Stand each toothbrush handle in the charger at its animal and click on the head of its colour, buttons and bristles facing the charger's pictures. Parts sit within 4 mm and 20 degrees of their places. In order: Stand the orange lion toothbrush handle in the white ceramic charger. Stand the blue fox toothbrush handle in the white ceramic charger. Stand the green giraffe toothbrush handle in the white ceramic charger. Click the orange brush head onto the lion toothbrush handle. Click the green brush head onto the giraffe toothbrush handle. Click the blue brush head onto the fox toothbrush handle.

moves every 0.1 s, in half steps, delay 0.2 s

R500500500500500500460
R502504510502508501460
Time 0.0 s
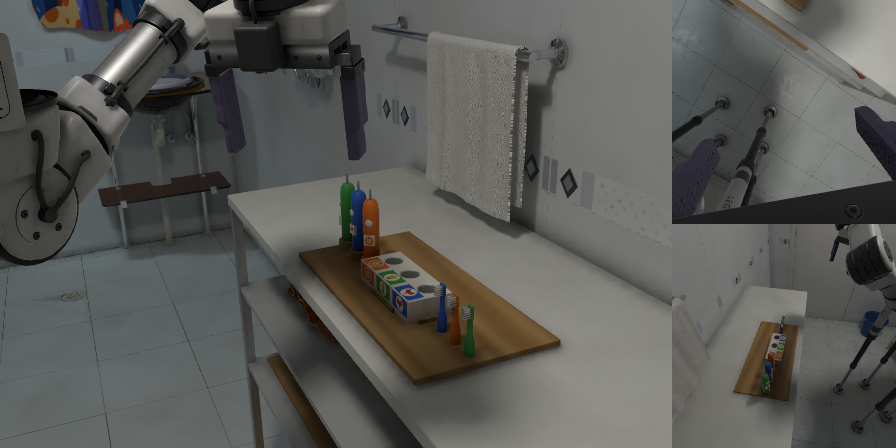C521 R491539408507599513593499462110e460506482

R503510524504522502460
R506520544504540505500
R509528564508558506460e474542545
R511534581509572509460e437524550
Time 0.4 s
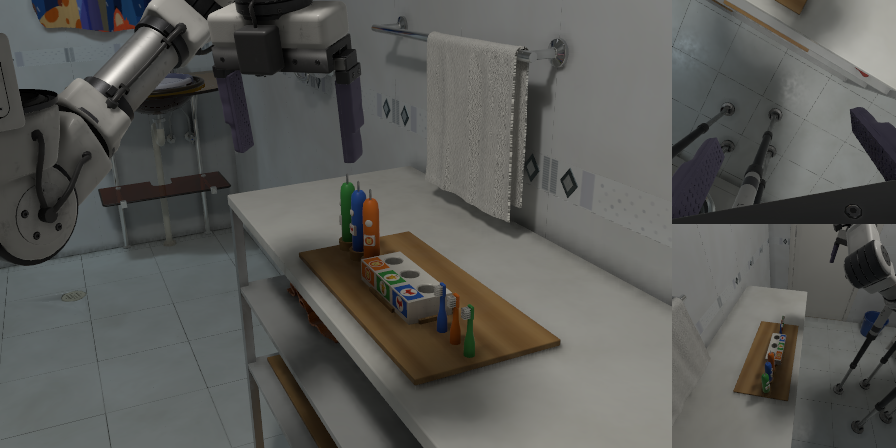C521 R491540411507599514588500453096e460508484

R512538592513580509462e420518552
R513540595512584511500e415518548
R513542595514586512500e417520542
R513540595514586512500e418522535
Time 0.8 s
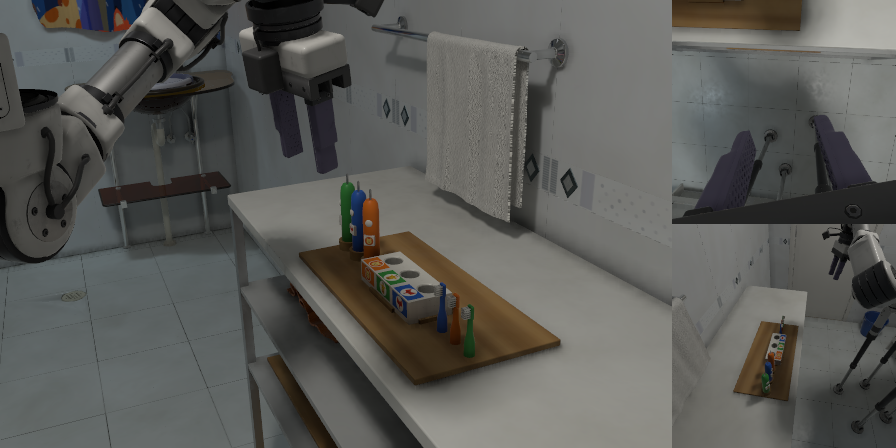C521 R493548428509598517555509417042e451515493

R513540595514586512500e421522528
R513538593515586515500e420514523
R513540593517586516500e428520520
R513540593517586516500e432520516
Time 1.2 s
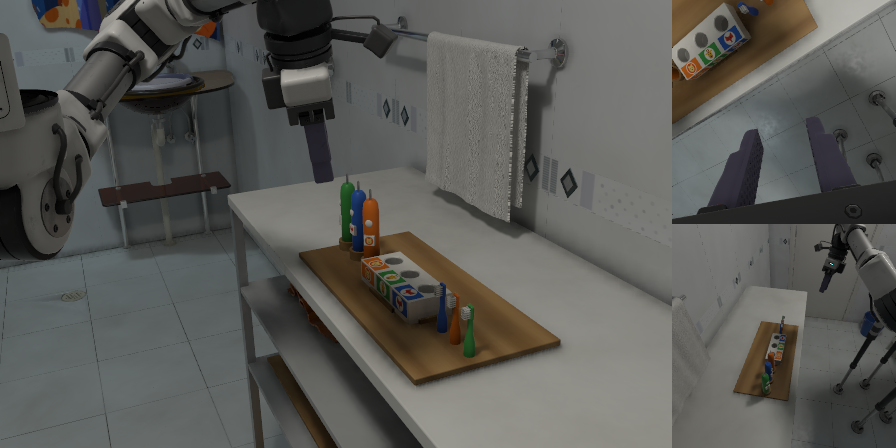C521 R496556447511597520499520402036e434520501

R513540595517586516500e440528515
R513540595517584516500e438518510
R513540595518584517500e448524508
R513538595520584518500
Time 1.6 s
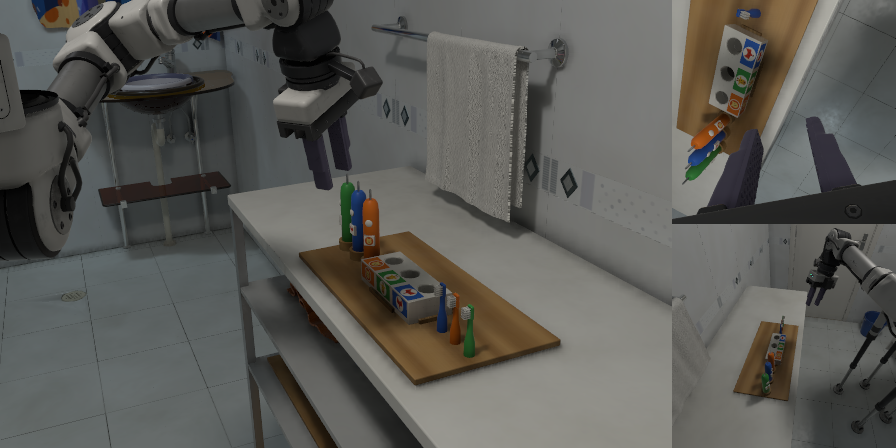C521 R498564466514596523442527423036e420524504

R513540593519584519500
R515540594519584519500
R514540596521584520500
R512538592521582520500
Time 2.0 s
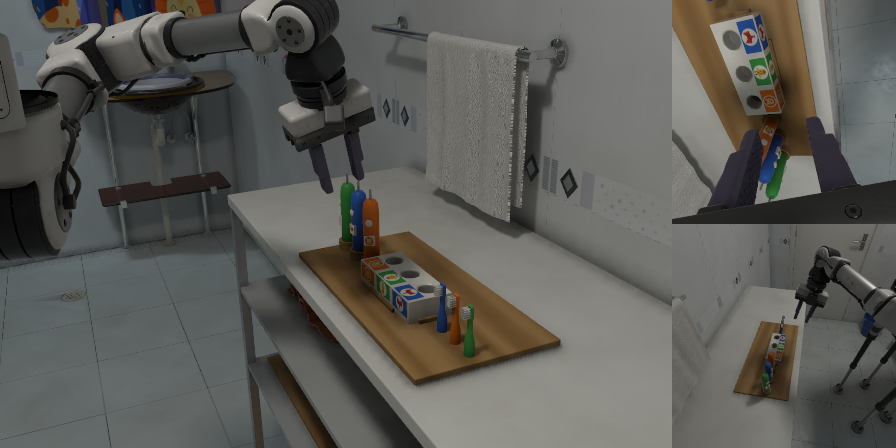C521 R501572485516595527407524470036e411531506

R512536588521578520500
R512532579517570518500
R510528566517558516500
R508520549512542511500
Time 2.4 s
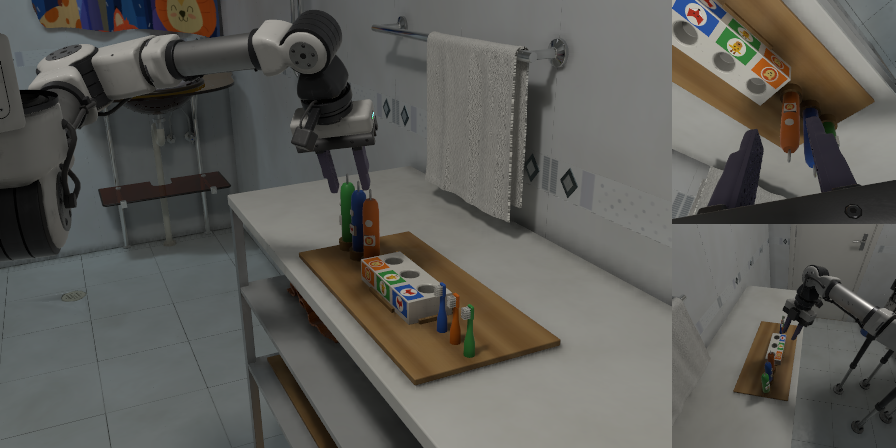C521 R503580504518594530404510527036e406537508

R505514532510530507500
R502506517504516505500
R501502507
hold
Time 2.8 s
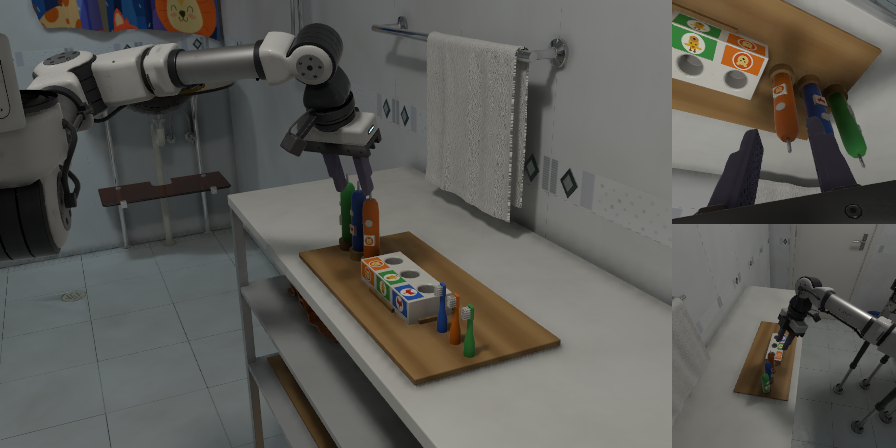C521 R504584513520593532415501553036e404540508

R500500500
hold
R501504503
R510520512
R520538522
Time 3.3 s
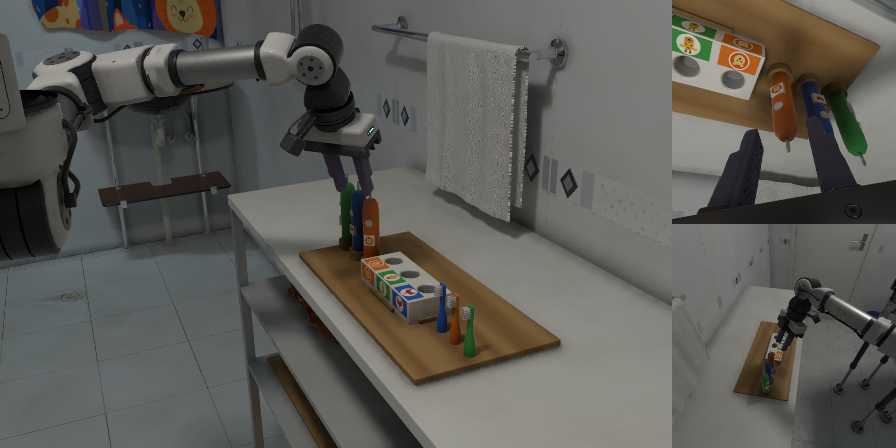C521 R504584513520593532415500553036e404540508

R525556529500502500500
R524562531
R517554527
R512540520
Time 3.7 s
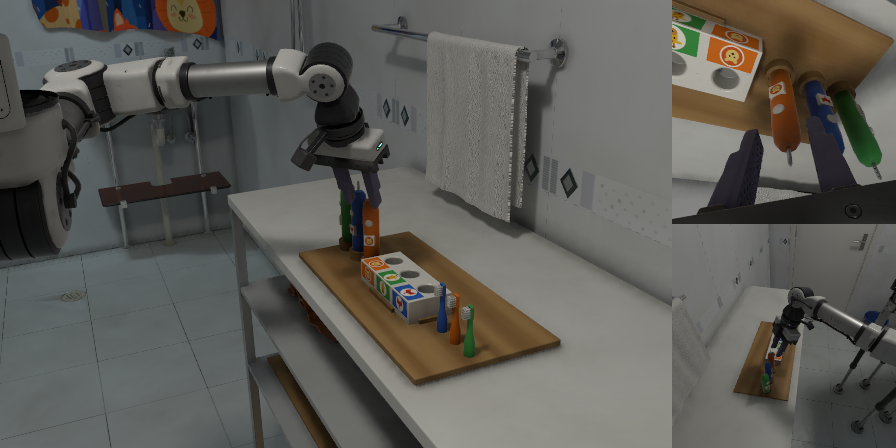C521 R508593518520593531416500554036e406543508

R510530515501500498500
R508526511
R505514507
Re502512501
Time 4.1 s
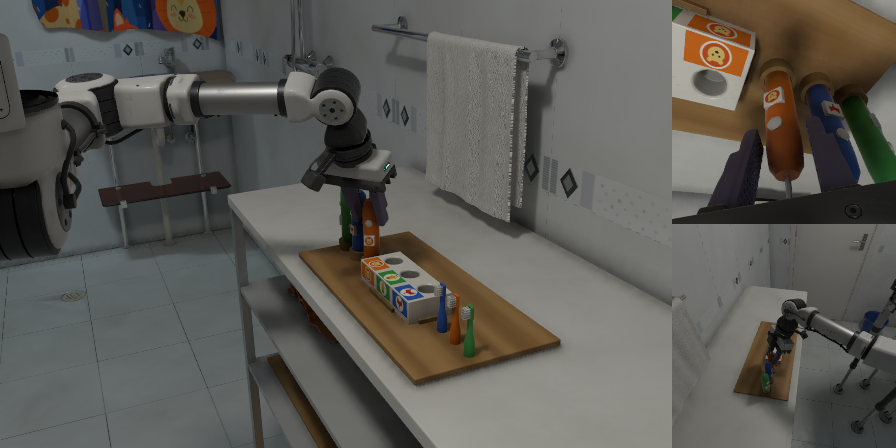C521 R511601522520593532416500554036e409547509

hold
R500500500500500500482
hold
hold
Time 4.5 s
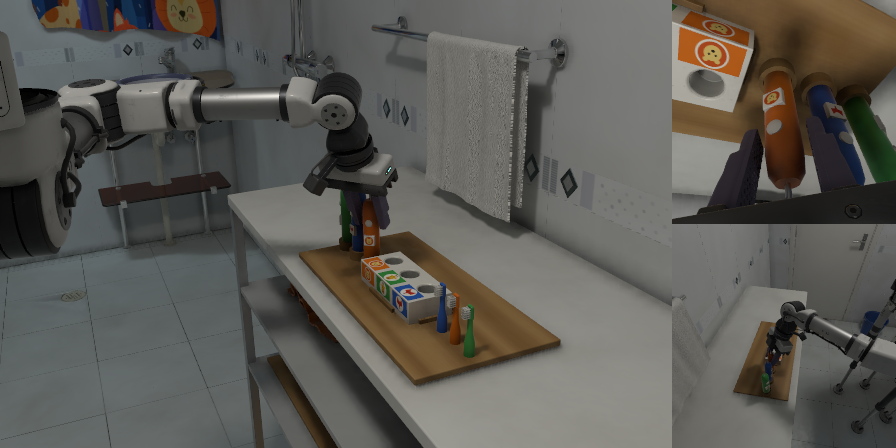C521 R511602523520593532416500554036e409550509

hold
hold
hold
R500498500500502500500
R500486500500508500492
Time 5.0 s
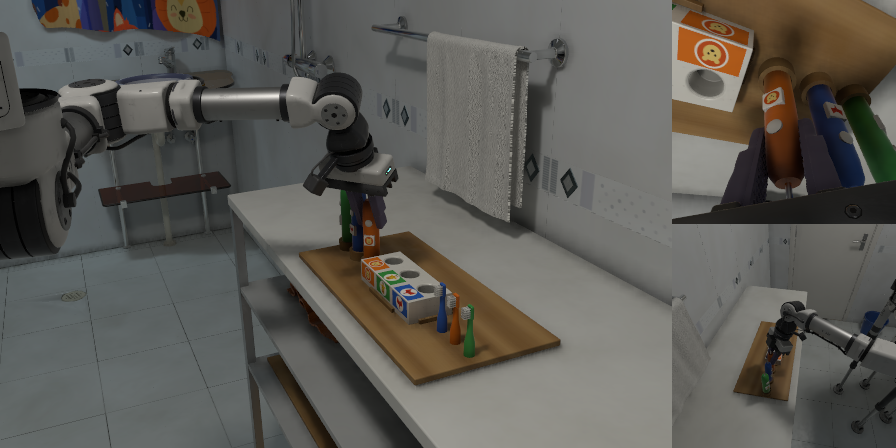C521 R511602523520593532416500554024e409550509

R501470498500518500500
R502458496500528500500
R504454497500534500500
R504454497500536500500
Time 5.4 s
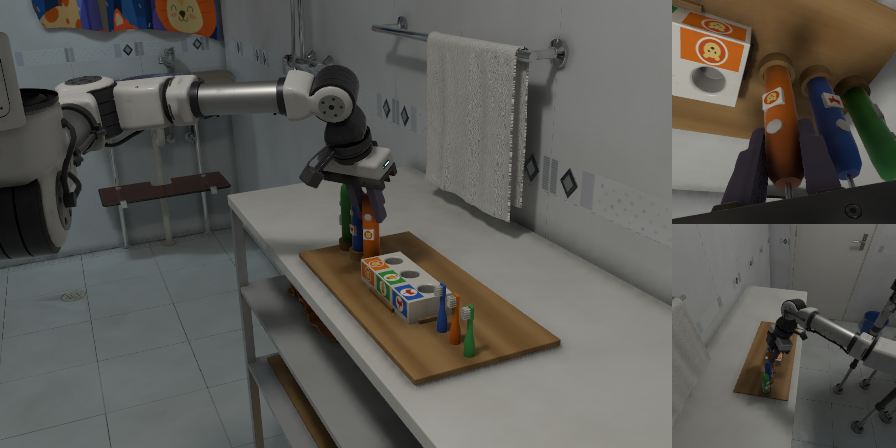C521 R511598523523593530420500560024e408548509

R503460495500538500500
R505468491500538500500
R509478487500538500500
R513486480500538500500
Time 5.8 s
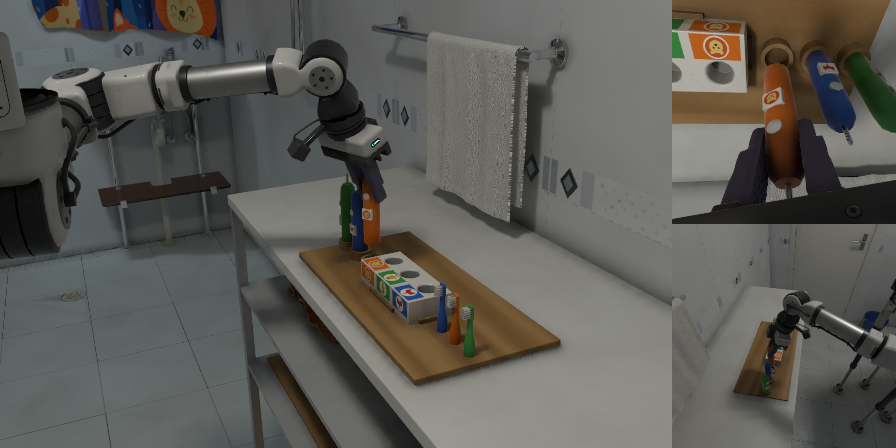C521 R512590522530593523438500579024e405545509

R516496474500538500500
R520502467500538500500
R522510464500536500500
R523514462500534500500
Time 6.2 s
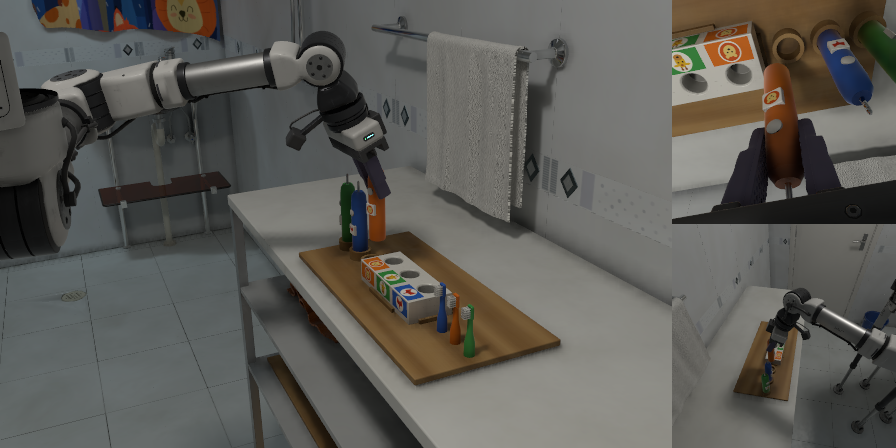C521 R515588518535593515461500592024e405546509

R522516464500532500500
R516514470500524500500
R511510479500516500500
R506506489
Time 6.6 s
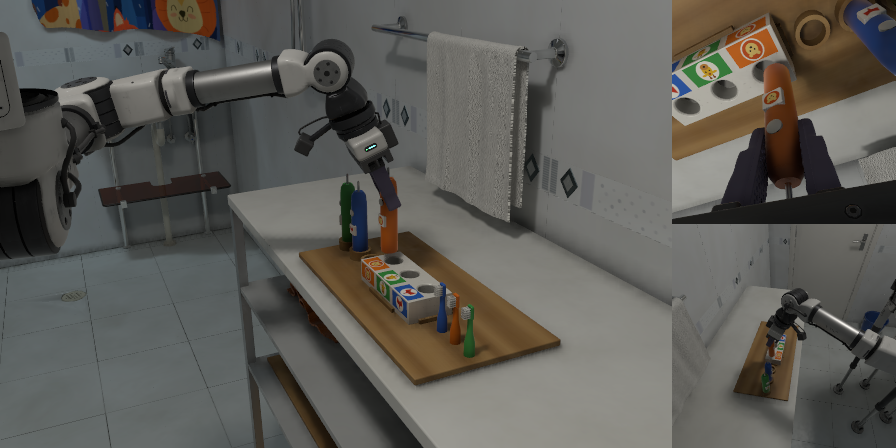C521 R519590510537593506484500599024e408549509

hold
hold
hold
R499508502
R497518501500502500500
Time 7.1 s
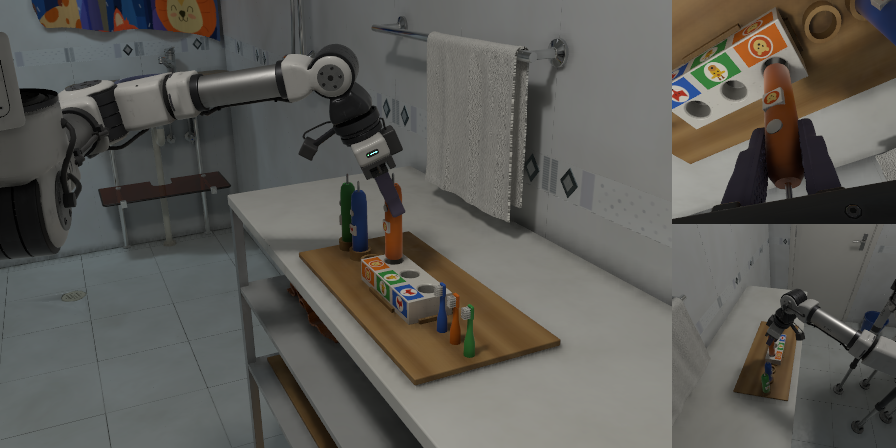C521 R520592508537593504489500599024e409550509

R498526499
R500526500
R500524500
R500520500
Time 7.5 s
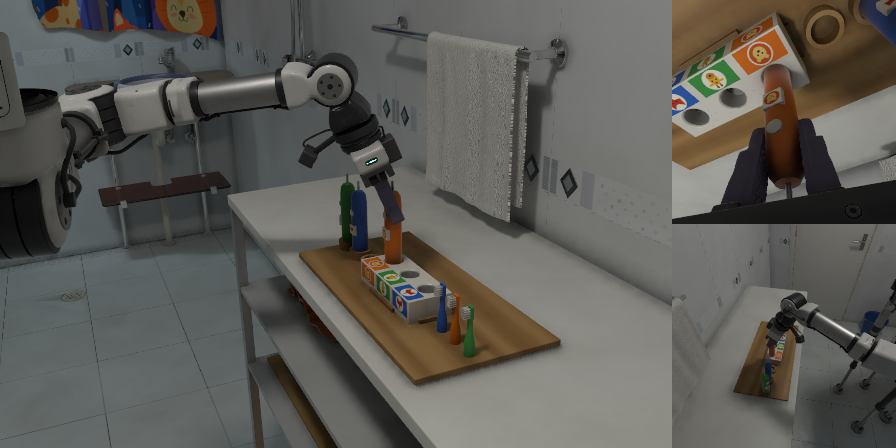C521 R520595508537593504489500599024e409552509

R500516500
R500512500
R500506500
hold
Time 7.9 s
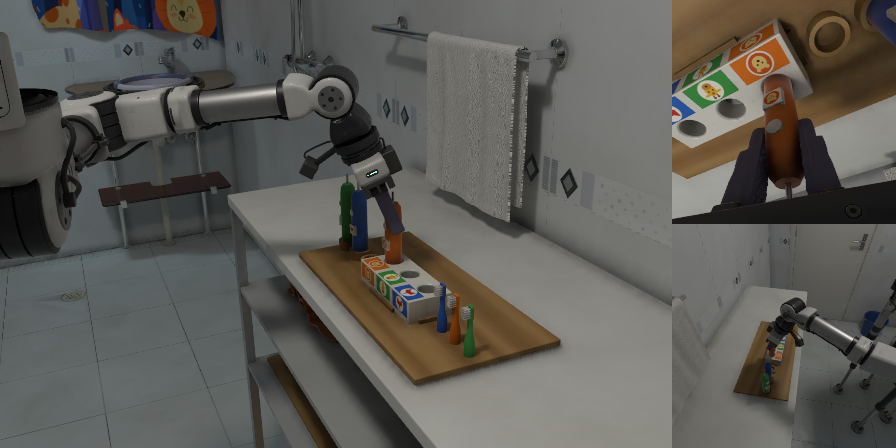C521 R520599508537593504489500599024e408554509

R500502500
hold
hold
R500502500500500500513
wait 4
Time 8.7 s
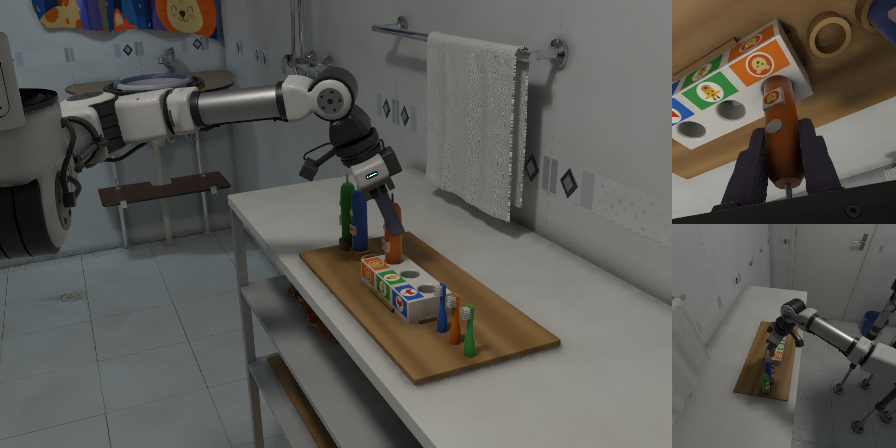C521 R520600508538593504489500599026e408554509

R500500500
R488500498500496500500
R467498498500492500500e468506496
R445490505500484500500
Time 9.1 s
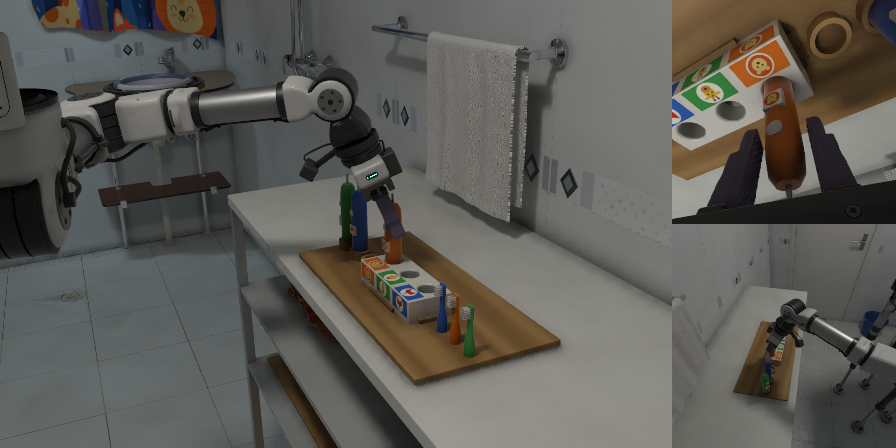C521 R520600508538593504489500599037e408554509

R429480519500474500500
R427466536501468498500
R433456553501464498500
R446450562498466499500
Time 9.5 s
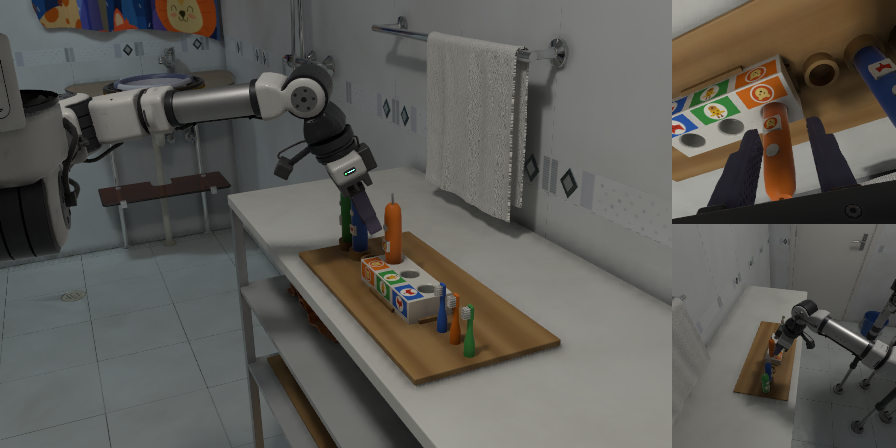C521 R508597510537592509476500597037e399554508

R462450566498468499500
R477458560500474500500
R492468548500480500500
R500482530500488500500
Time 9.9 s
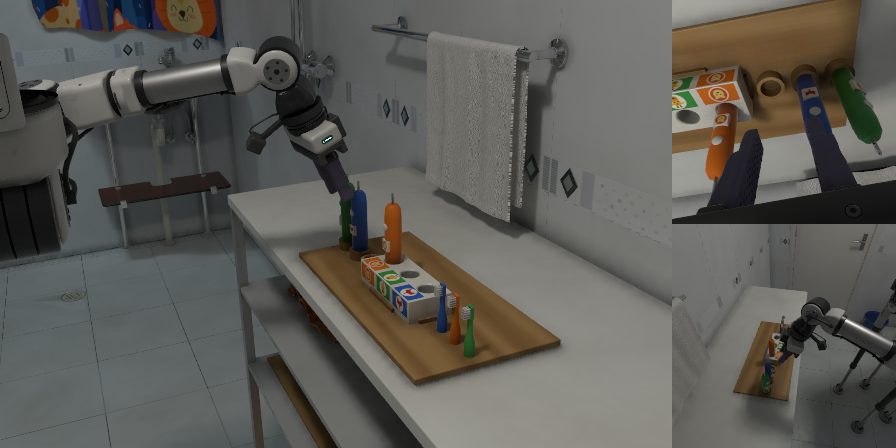C521 R498587522535592517454501589037e389549505

R502492513
hold
hold
R500500500
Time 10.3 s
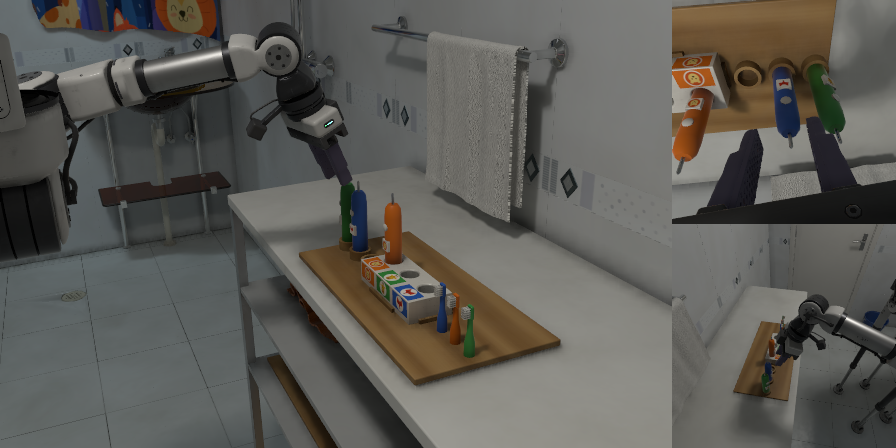C521 R498584528534592520448501585037e390546505

R502504501
R510520507502500501500
R520540513
R529558518
R531564519
R527554517
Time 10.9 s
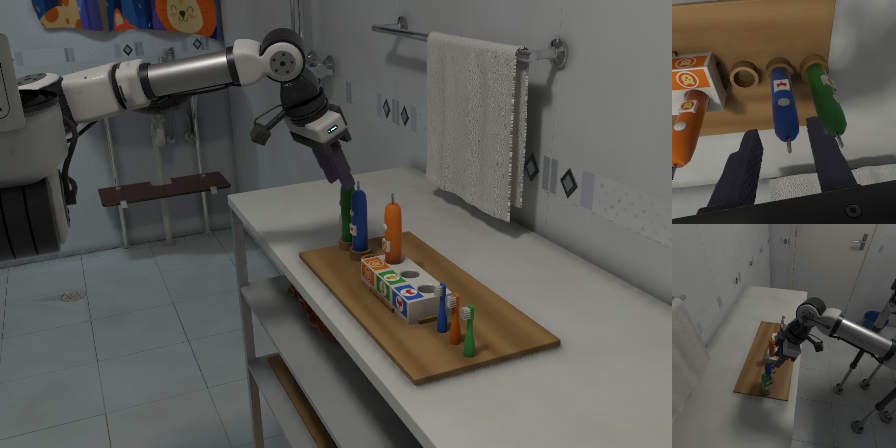C521 R500588529533592521448500585037e392547506

R520540513e518526505
R516530508e513522505
R512526507
R509516505
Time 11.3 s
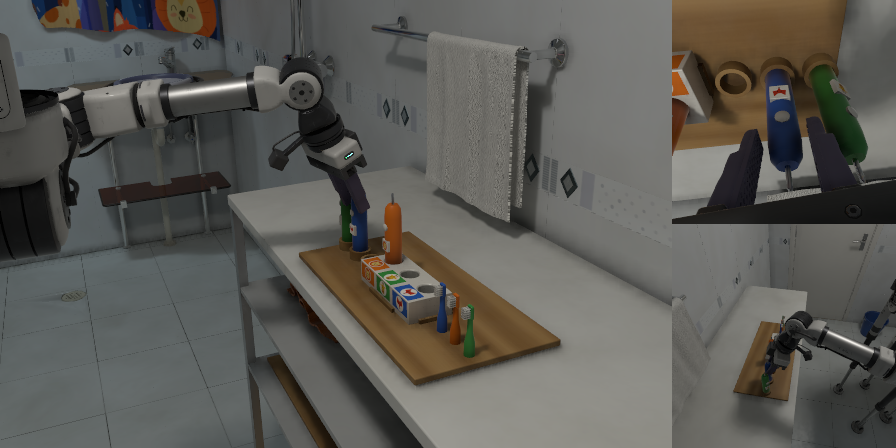C521 R505599532533592520448500585037e397553508

hold
hold
R500498500500500500481
hold
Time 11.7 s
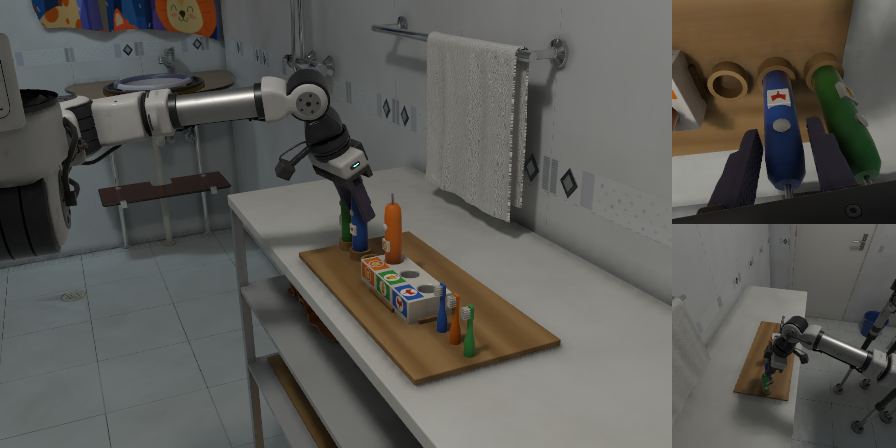C521 R507602533533592520448500585037e399555508

R500500500
hold
hold
hold
R500496500
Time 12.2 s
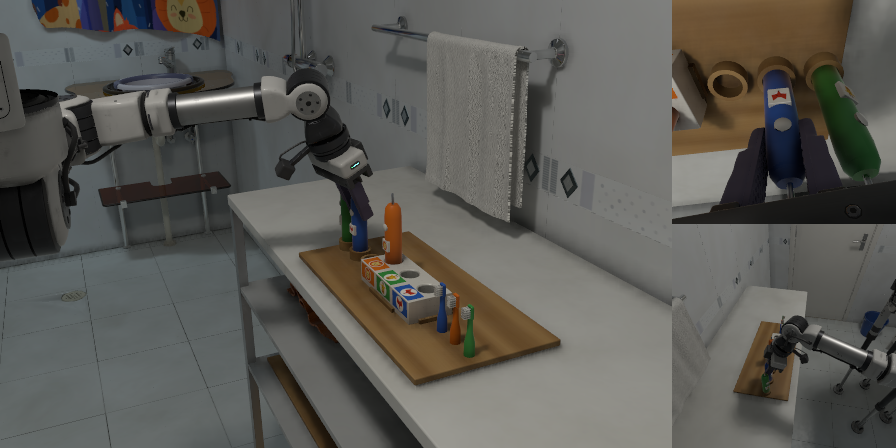C521 R507602533533592520448500585025e399555508

R500472500
R500446500502500501490
R506428497
R515428492
R543450480
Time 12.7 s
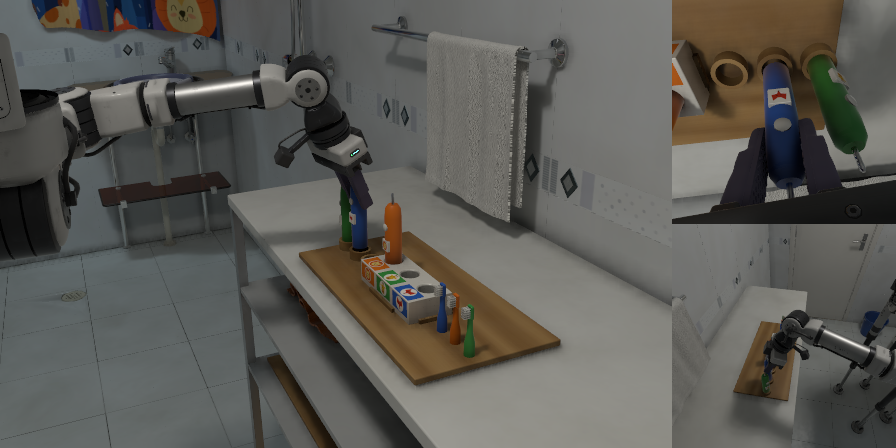C521 R507595533533592521448499585025e399552508

R566478465
R580500439
R579506420501498498500e575498504
R569506401
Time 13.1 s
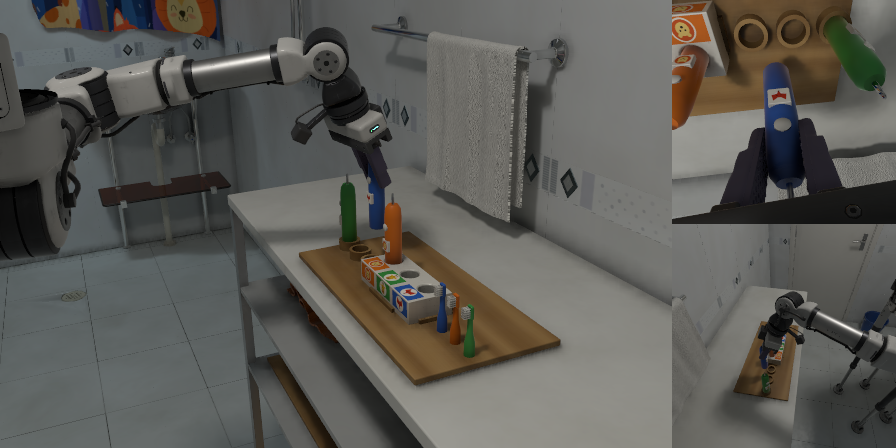C521 R517587528532592521448499585025e407545509

R558506392
R549506388
R543508387
R519510392
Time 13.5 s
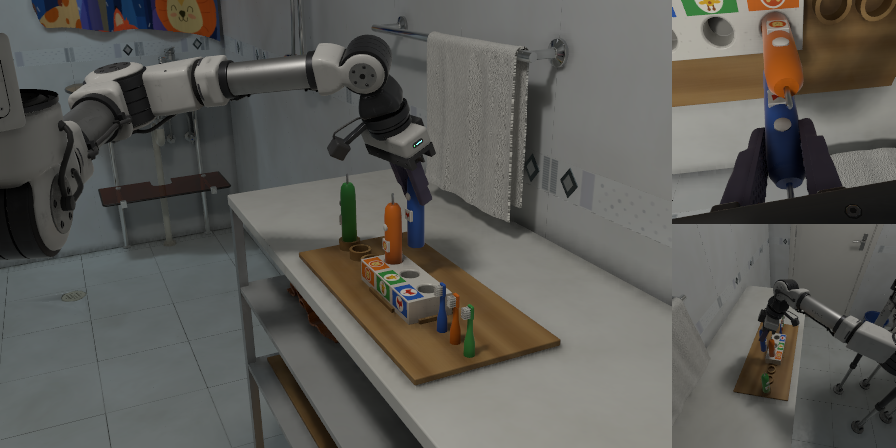C521 R530588509533592522447499585025e421544509

R494512401498500499500
R478512427
R475508453
R484504480
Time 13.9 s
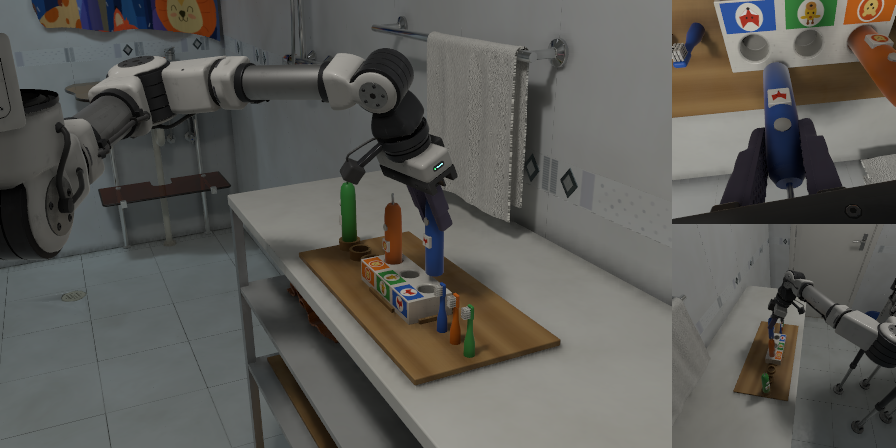C521 R533590488533592522447499585025e430542508

R492502494e497506501
Re502510501
hold
hold
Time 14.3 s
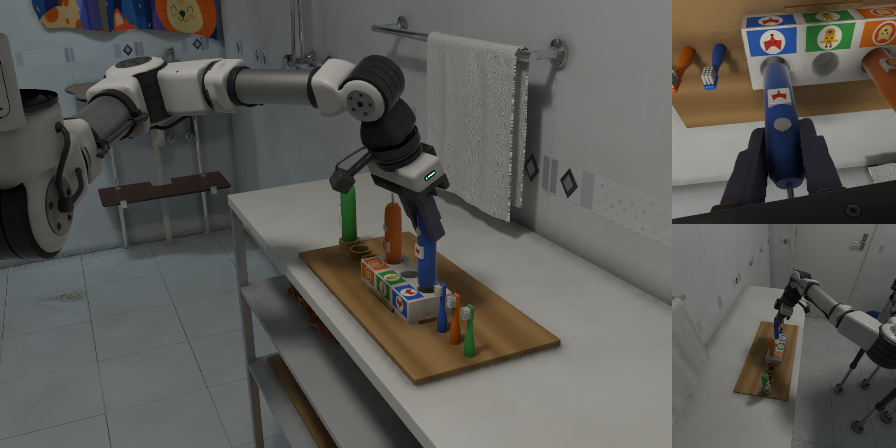C521 R530591483533592521447500585025e429542508

hold
R500508500
R500518500
R500524500
R500526500
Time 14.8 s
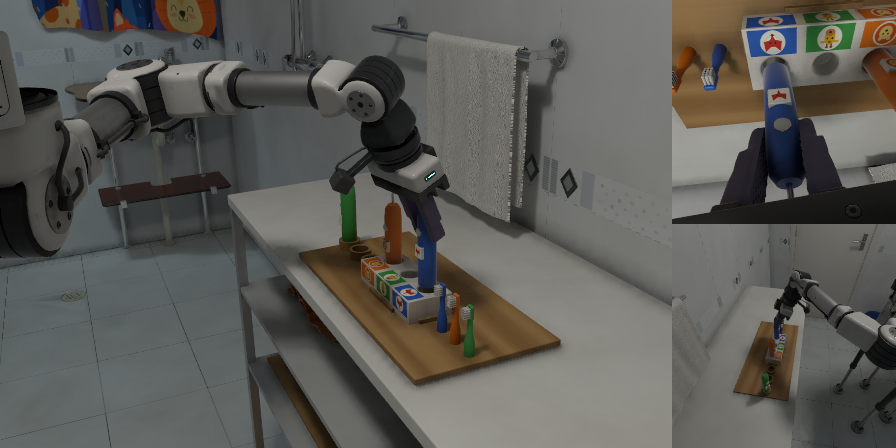C521 R530592483533592521447500585025e429544508

R498524499
R500520500
R500514500
R500512500
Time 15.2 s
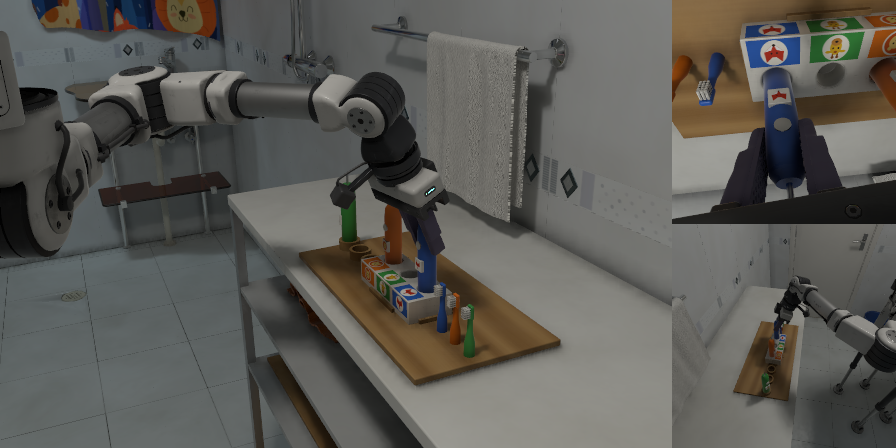C521 R530597483533592521447500585025e429546508

hold
hold
hold
R499502502499500502512
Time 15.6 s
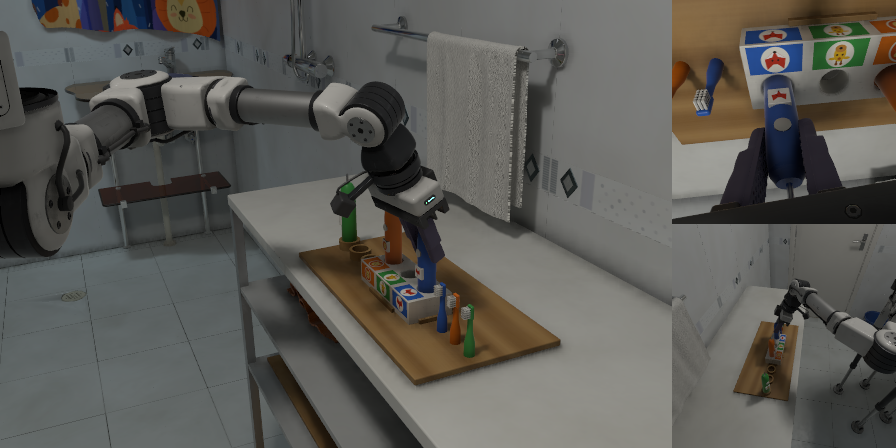C521 R530599483533592521447500585025e429547509

hold
hold
R500500500
R488498493
R465496481500502500500
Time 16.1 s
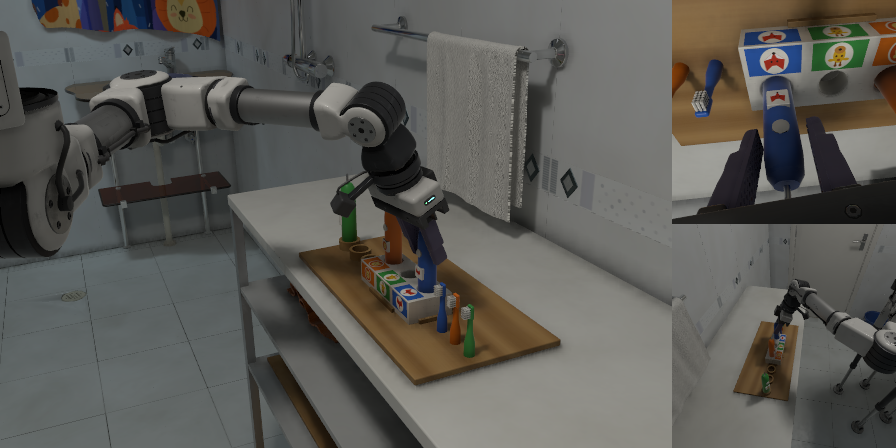C521 R530600484533592521447500585037e429547509

R442494485
R429490501500504500500
R431486536500506500500
R441480573500508500500e406506497
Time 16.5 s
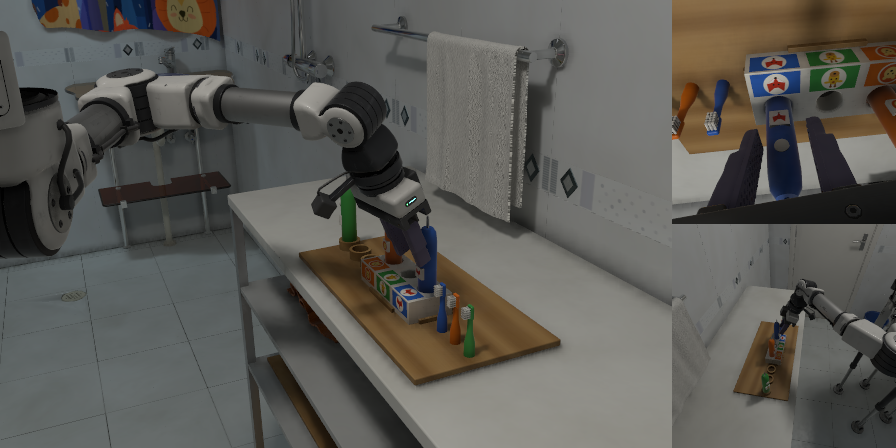C521 R522599481533592521448500585037e424546509

R452474599500508500500
R456474608499508502500
R458474609499506502500
R458474609500506500500
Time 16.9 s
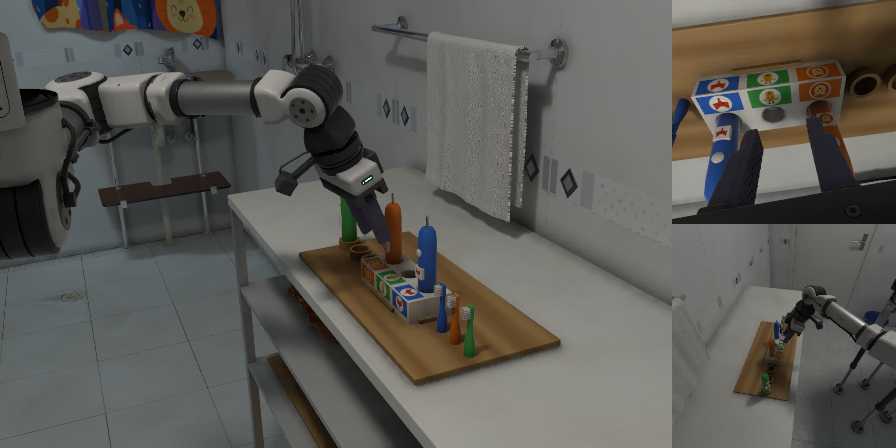C521 R511594496534592519452500588037e406547509

R458474612500506500500
R458474612500506500500
R459474607500506500500e472506492
R461474602502506501500e480506494
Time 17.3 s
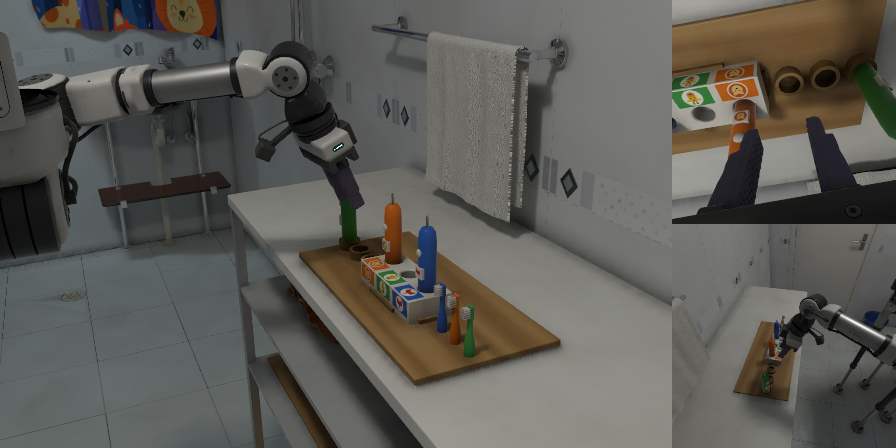C521 R502589518535592517457500590037e393547506

R467480587
R476484562502502501500
R486490535
R494496515
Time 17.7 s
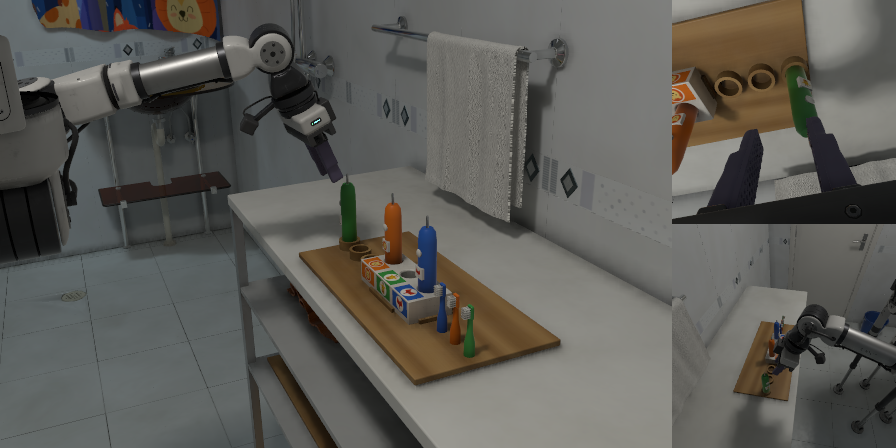C521 R494585537535592515460500592037e388548505

R500500504500500500500
hold
hold
R510520503
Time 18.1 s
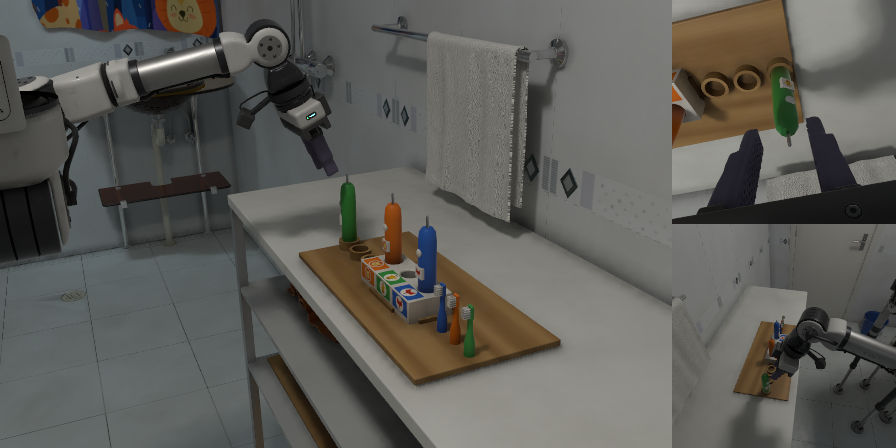C521 R493584540535592515460500592037e388547505

R521542507
R532560513501500498500
R534564513
R527556512
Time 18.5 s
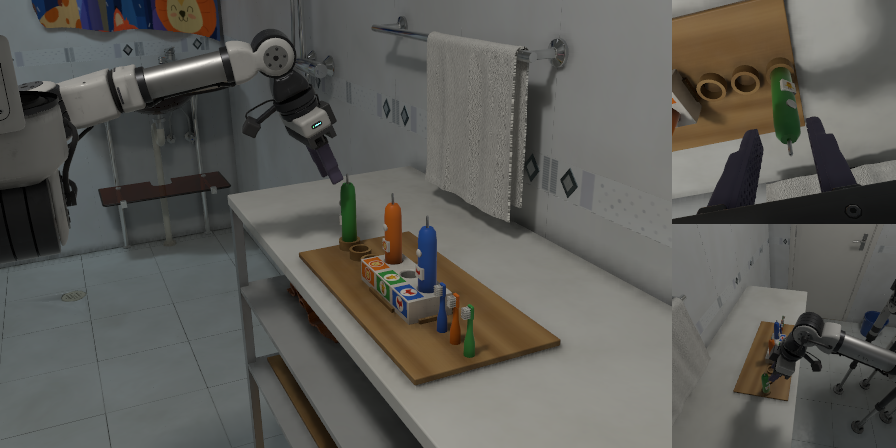C521 R496589541535592515460500592037e390549505

R522542510
R517530507
R513526505
R507516504
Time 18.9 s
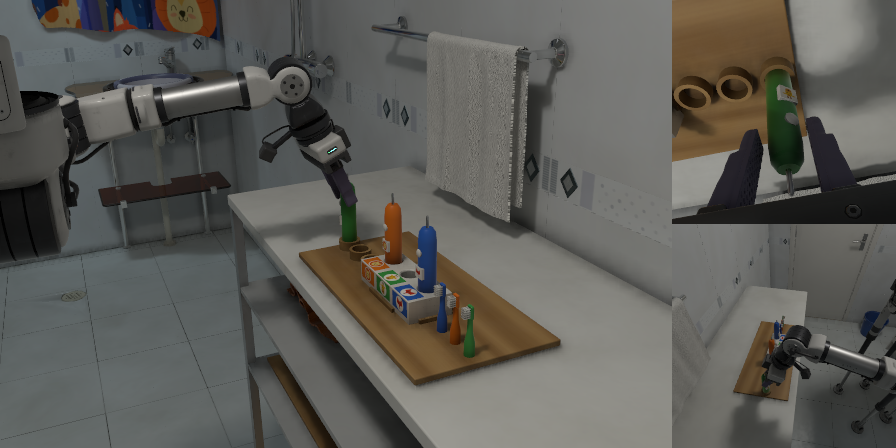C521 R501600543536592516460500592037e394555507

R504506502
hold
R500500500500500500481
R500500500
hold
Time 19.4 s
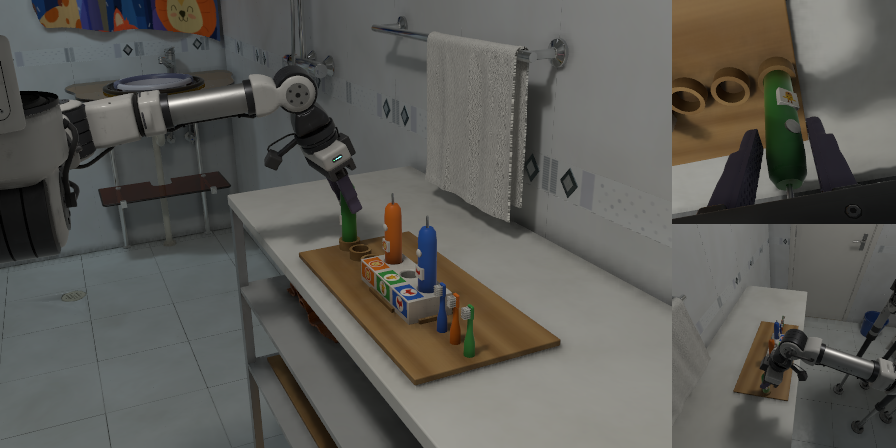C521 R503602544536592516460500592037e396556507

hold
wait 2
R500496500
R500476500500496500490
R500452500500492500500
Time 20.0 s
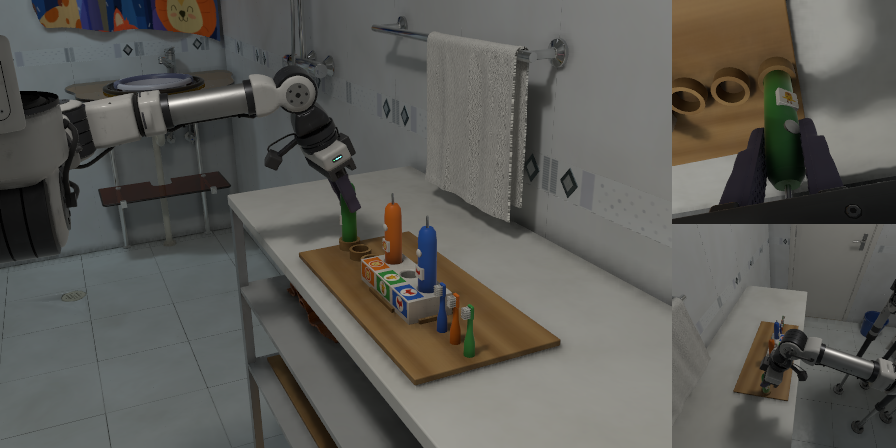C521 R503602544536592516460500592026e396556507

R503430499500488500500
R509426496500484500500
R529444484500480500500
R548470469500478500500
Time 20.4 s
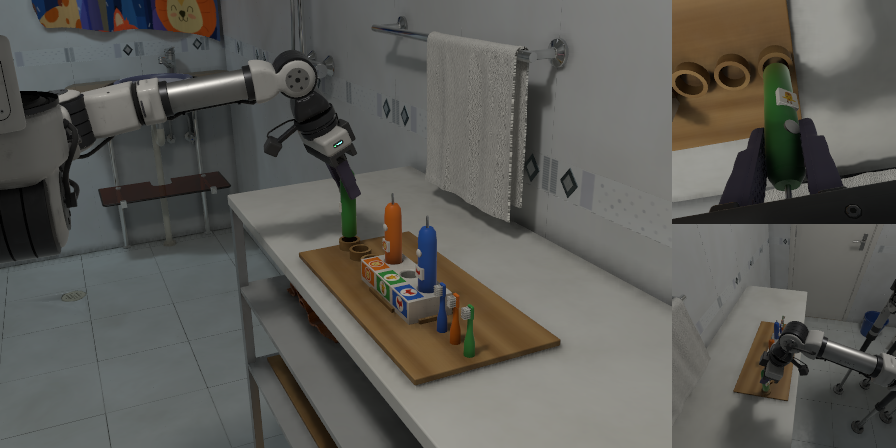C521 R503594544535592517456500590026e397552507

R567494452500474500500e562484508
R576502439500470500500e573490507
R573506423501468498500e577488505
R563506411501468498500e572482500
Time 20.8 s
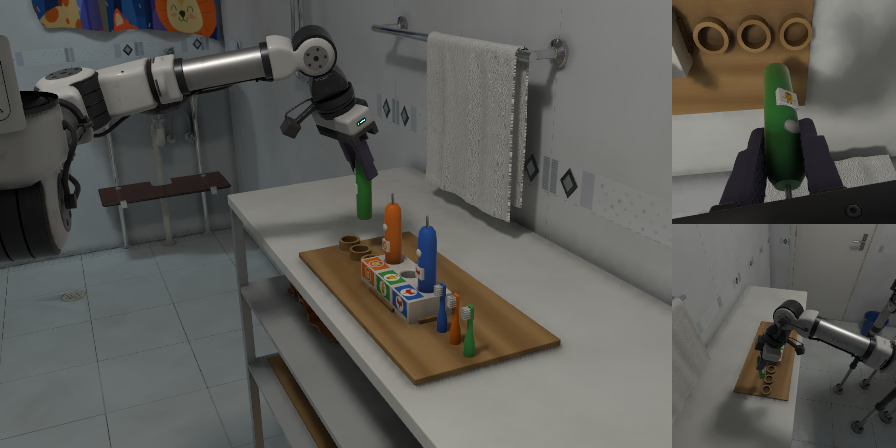C521 R511587539532592522442500582025e405545508

R551506405500468500500
R546504402500468500500
R541504402498470499500
R532506406498472499500
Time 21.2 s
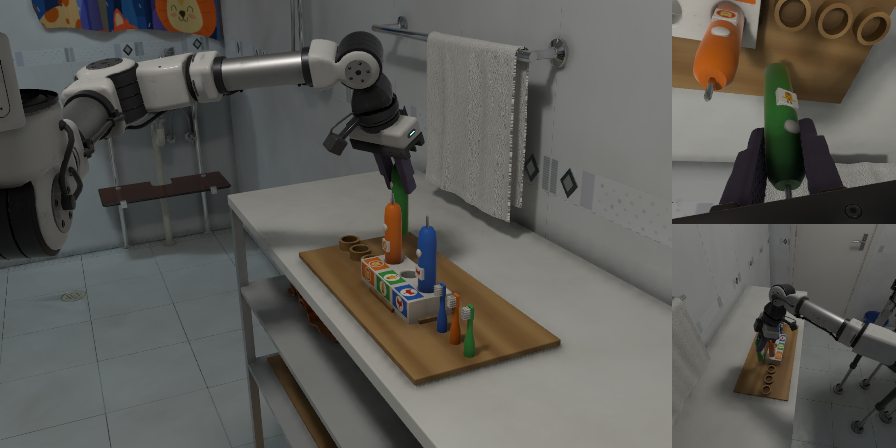C521 R524588522526592530426499567025e420542509

R505510419500474500500
R480512432500478500500
R465510456500484500500
R466506475497490501500
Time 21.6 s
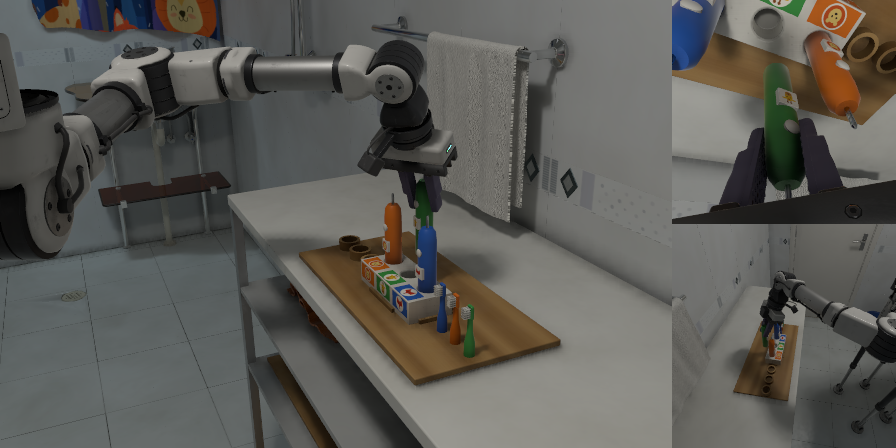C521 R531589503520592534414500551025e432539507

R478504490
hold
hold
hold
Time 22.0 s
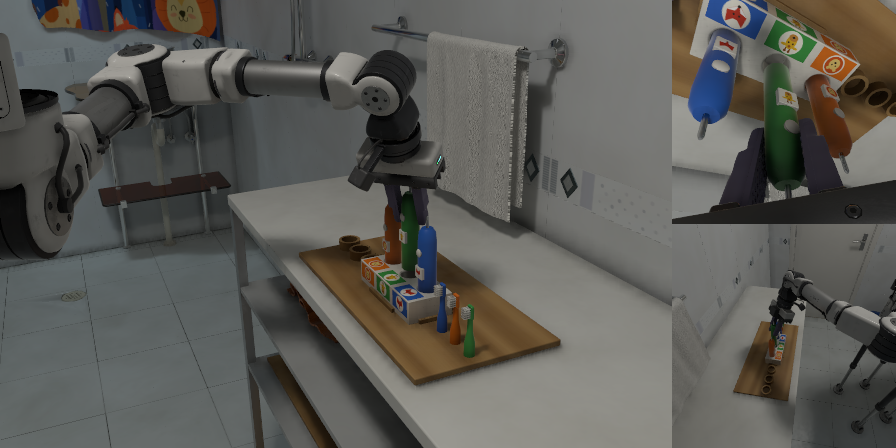C521 R525591497517592535410500544025e430538507

R503508499
R503518499
R501526498
R500528500
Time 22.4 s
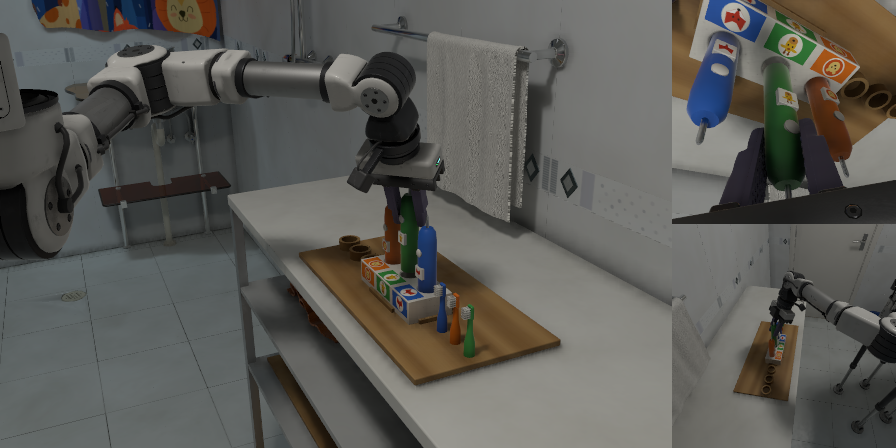C521 R525592497517592535410500544025e430538507

R500526500e501520503
R500524500
R498520499
R500514500
